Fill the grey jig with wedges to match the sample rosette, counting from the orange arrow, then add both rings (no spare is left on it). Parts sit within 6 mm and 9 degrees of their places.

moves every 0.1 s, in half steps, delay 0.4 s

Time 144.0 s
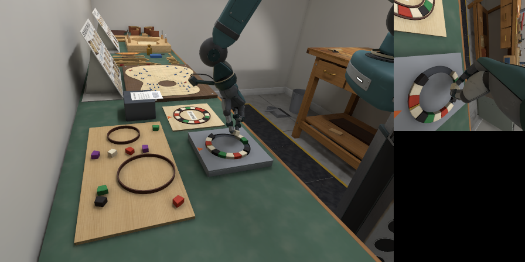C530 R537590404509587452573527563005t515533624i516561625m507545564e562461409

R507514498
R503506500
hold
R500504500500500500500
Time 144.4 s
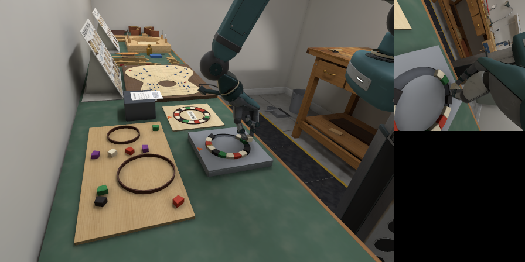C530 R546593400515593468587502548005t515533624i516561625m507545564e560465403

R500504500503502500500
R500506497511512500500
R498510496521520501500
R498514496517516500500
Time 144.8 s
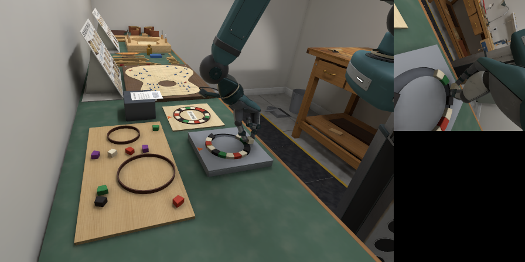C530 R547594400516594469588501547005t515533624i516561625m507545564e559467402

R500516500
R499512510499500499500
R498508517494500500500
R496504518493500499500
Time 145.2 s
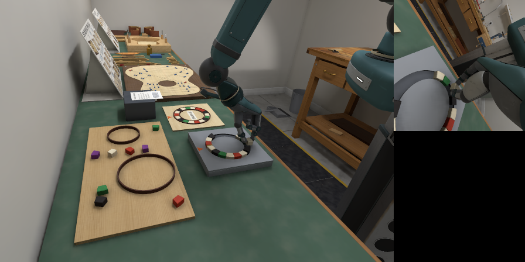C530 R546595399514597478592496538005t515533624i516561625m507545564e558469400

R498502517494500497500
R496502516494500497500
R495502514496500499500
R496504510
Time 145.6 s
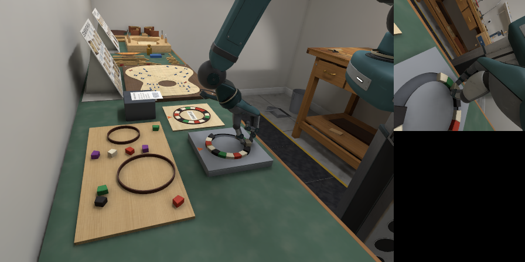C530 R546597402514596476593496538005t515533624i516561625m507545564e557470402

R500508503499500499500
R500510500
R500508500t501504500i501495499
R500506500t500501500i500498500
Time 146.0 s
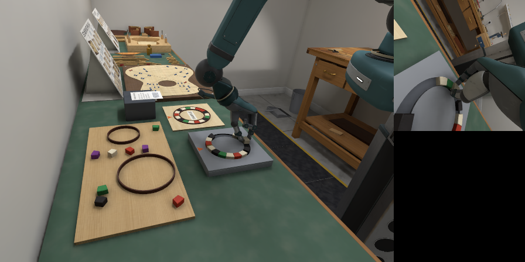C530 R545597405515595472593496538005t515533624i516561625m507545564e557471405

Rt500499500i500501500
Rt500497500i500503500
Rt500497500
hold
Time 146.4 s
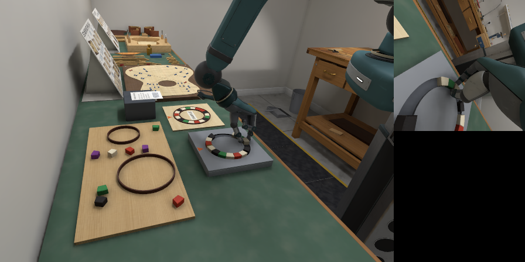C530 R545598405516595472592495538006t515533624i516562625m507545564e556473406

Rt501497500
Rt501496500
hold
Rt501496501
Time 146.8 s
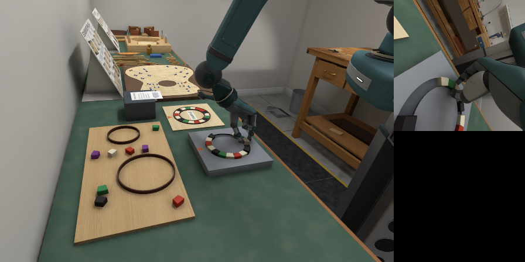C530 R545598405516595472592496538008t515532624i516565626m507545564e556473406

hold
hold
R499486499499498501500t501493501i500503500m500500502
R493468499496494504500t501492501m500500504
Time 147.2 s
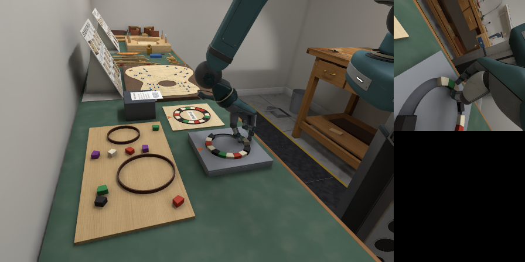C530 R545598405516595472592496538010t515530623i516565626m507545564e556473406

R477466498483482512500t500497500m500499504
R457474495469466520500t499500500m499500506
R440484493461450529500t499502500m500500503
R429494493458440535500m500500502
R426498493461434538500m500500502
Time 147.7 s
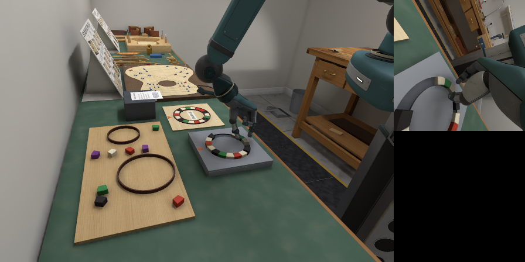C530 R543593405514594467590502544018t516523624i516568626m507544567e559467406

R425502492466430539500i499500500
R422504489471428539500m500500502
R421504488475426537500m500500502
R421502488481422537500
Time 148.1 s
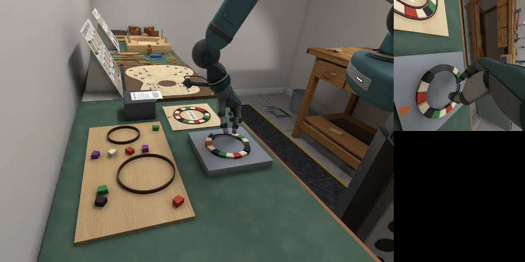C530 R530590402511585448566533568016t515525624i516568626m507544571e561464407

R422502486487420537500m500500502
R422502483491420538500
R420500482497418538500
R422500481502418538500
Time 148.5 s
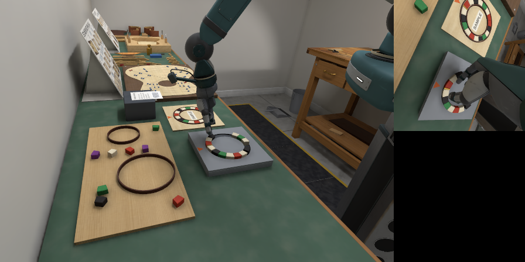C530 R514590399521577440510560580016t515525624i515568626m506544573e561464407

R426500479508418538500
R426500479512416539500
R426500476516418538500
R427500475522420538500
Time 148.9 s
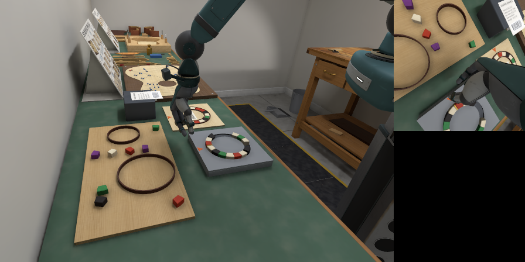C530 R497590396534581453448558563016t515525624i515568626m507544574e559467406

R430500475526420539500
R433504477531422540500
R436508477533428540500
R443516479533438537500
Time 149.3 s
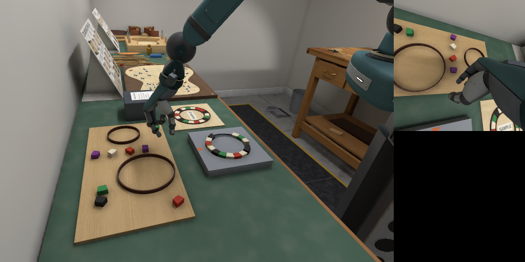C530 R481590393530594483408534520016t515525624i515568626m507544574e557471403

R453522483530448532500
R469528487523466522500
R484530490513482512500
R493520496504492507500
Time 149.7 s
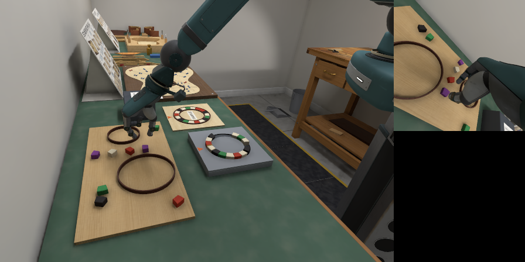C530 R466590390503599516405507471016t515525624i515568626m507544574e555476400

hold
hold
R501502501500500500500
R500504500
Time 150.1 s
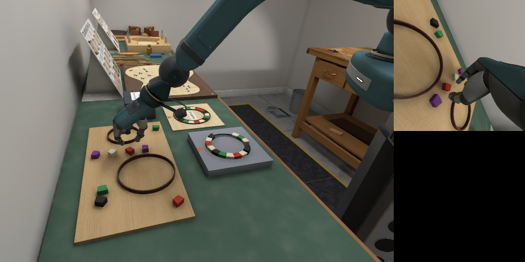C530 R459595388484594529413500450016t515525624i515568626m507544574e553483397

R501512499
R503522497
R501524499
R500522500
R500516500
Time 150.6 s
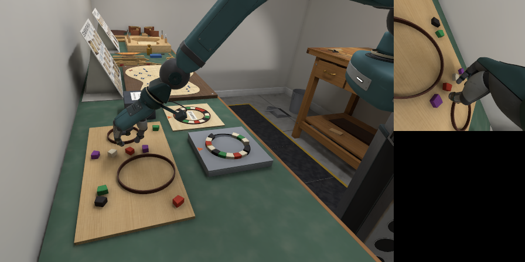C530 R459595388483594529413500450016t515525624i515568626m507544574e553483397

R500510500t500505500i500494500
R500506500
Rt500505500i501494500
Rt500505500i501494500
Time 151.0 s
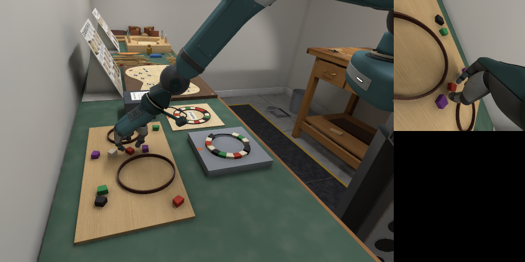C530 R459600387483594529413500450016t515525624i515568626m507544574e552487397

Rt500504500i501494500
Rt500501499i500497499
Rt500505498i500494498m500500498
Rt501507498i501493498m500500497
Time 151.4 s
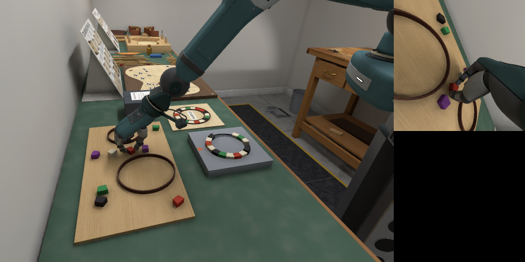C530 R459601387483594528413500450009t515530625i515563626m507544574e552488397

Rt500508498i501493498
Rm500500497
R500498500m500500497
R500484500m500500497
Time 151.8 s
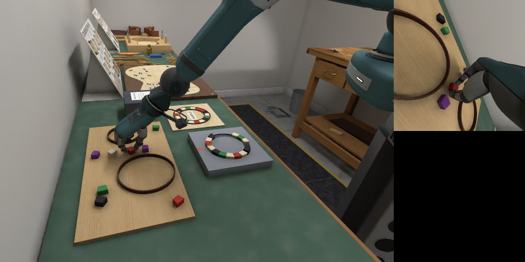C530 R459601387483594528413500450006t515531624i515560626m507544574e552488397

R504468501497504497500
R517458505486520489500m500500497
R531456508474538478500
R547468512465554472500
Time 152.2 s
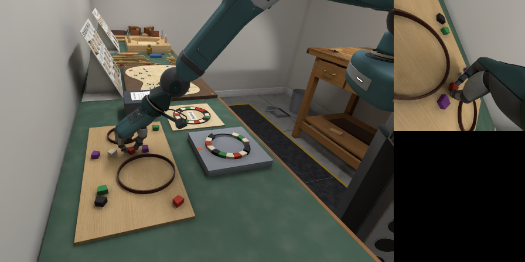C530 R459601387483594528413500450006t515531624i516560626m507544570e552487397

R558482514462564467500t501507499m500500497
R563492516464570465500
R564498517467576465500
R567504517470578465500
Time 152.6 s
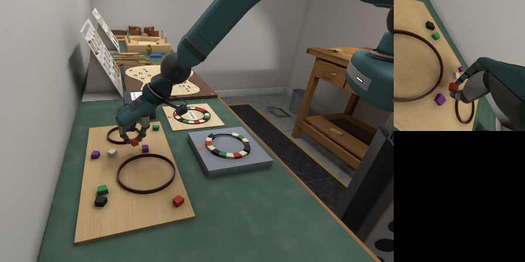C530 R463592388494598520407502463006t515531624i516560626m507544567e554479398

R568506515474578467500
R570504514478578468500
R571504515482580466500
R573504517487580468500
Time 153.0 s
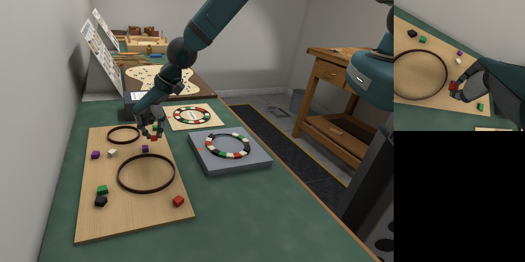C530 R477590390521597489403522510006t515531625i516560626m507544564e557471401

R572506514491580466500
R575506511495580468500
R575504508501580467500
R577502507504578467500
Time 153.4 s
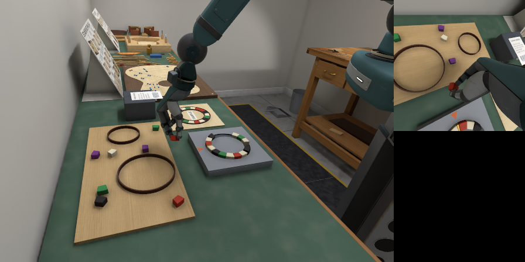C530 R495590392526585454437551559006t515531625i516560626m507544564e560464404

R575502505509576467500
R574502504513574469500
R575502503519574468500
R574500501523572470500
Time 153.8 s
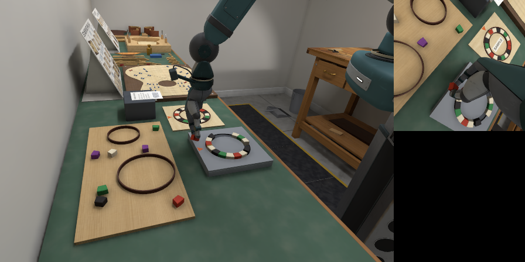C530 R508590393514580441486561578006t515531625i516560626m507544564e562461404

R572500500528568468500
R571502498532566470500
R569504497536562471500
R562508499535552475500
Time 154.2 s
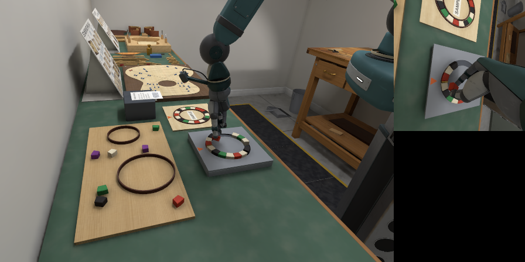C530 R524590395499584445544549575006t515531625i516560626m507544564e564458403

R551512499531542480500
R533516501522528485500
R517520500514516491500
R508516500
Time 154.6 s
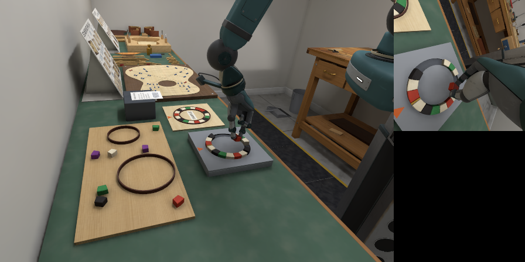C530 R539590396496595468584521550006t515531625i516560626m507544564e564458400

hold
hold
hold
R500506503
